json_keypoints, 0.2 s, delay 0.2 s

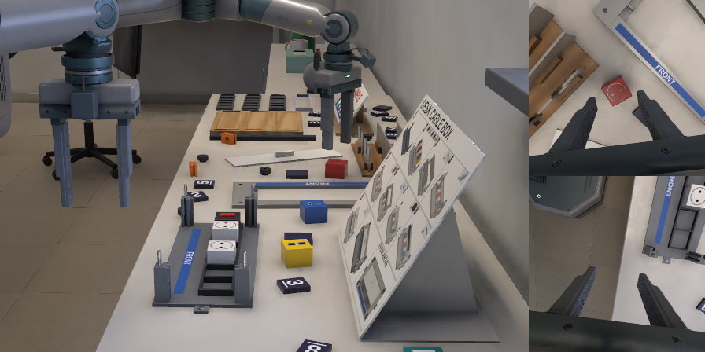R 444 -340 177, 0 0 -100, 99 10 0, 70. L 753 423 83, 0 0 -100, -50 -87 0, 67. Base. Camera 819 -1407 533, -12 95 -28, 99 13 0
{"right": {"points": [443.4, -340.2, 297.3, 398.9, -344.7, 177.2, 488.4, -335.4, 177.4]}, "left": {"points": [752.1, 423.4, 203.3, 731.0, 385.4, 83.2, 774.3, 460.8, 83.3]}, "base": [0.0, 0.0, 0.000]}

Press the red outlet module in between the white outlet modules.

{"right": {"points": [443.6, -340.1, 297.3, 399.1, -344.7, 177.2, 488.5, -335.4, 177.4]}, "left": {"points": [753.5, 423.6, 196.9, 713.7, 405.5, 76.9, 793.3, 440.5, 76.8]}}
